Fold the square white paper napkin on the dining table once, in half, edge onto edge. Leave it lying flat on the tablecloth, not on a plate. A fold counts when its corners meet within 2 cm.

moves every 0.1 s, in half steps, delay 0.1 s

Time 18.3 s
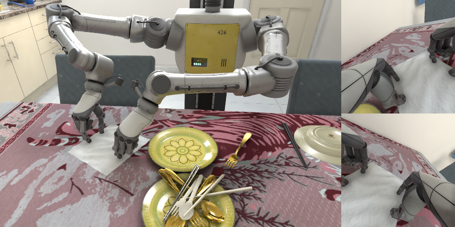C532 R435625417512599494445502417025t514522634i516579635m507547581r489544572e392547507 L465625397483598512555499583025t514478634i517420636m507453581r489457571e575570413

hold
Ri500501501 L502500502
R502502502 L500502502
R502504502 L500502502
L500502502
Li499500500
hold
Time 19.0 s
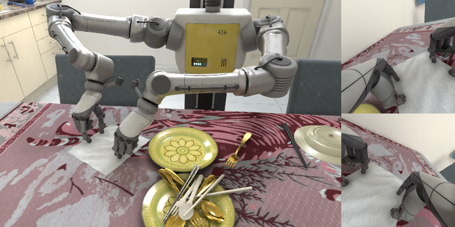C532 R435625417512599493445501417025t514522634i516579636m507547581r489544572e392547507 L465625397483598512555499583025t514478634i516420635m507453581r489457571e575570413

hold
Rt500503500i500496500 L502502502t501496500i500504500
Rt501504500i500494500 L502504502t501495500i500505500
Rt501504500 Li500506500
Rt500504500i500493499 Lt501496500i500506500
R503504504502500500500i500497499 Lt500496500i500507499
Rt500503500 L503506504t500496500i500508499
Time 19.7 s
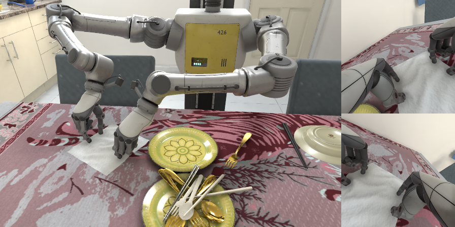C532 R435625417512599493445501417019t515526634i516577636m507547581r489544572e392547507 L464625397482598512555500583020t515473634i516422636m507453580r489457571e575570413

Rt500503500i500499500 Lt500496500
Rt500503500i500499500 L502504502i500505500
Rt500503500i500499500 Lt500496500i500504500
Rt500503500 Li501504500
Rt500503500 Lt501495500i501505500
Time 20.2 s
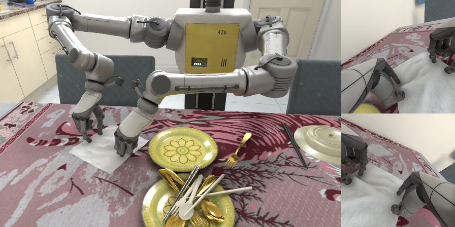C532 R435625417512599493445501417015t515531634i516578636m507547581r489544572e392547507 L465625397483598513555499583012t515470634i516431635m507453580r489457571e575570413

Rt500503500 L500506500t501494500i500504500
Rt500503500 Lt501494500i500505500
Rt500503500 Lt501492499i500505500
R502506502t500503500 L500506500t502491499i501505500
Rt500503500 L502504500t502491499i501505500
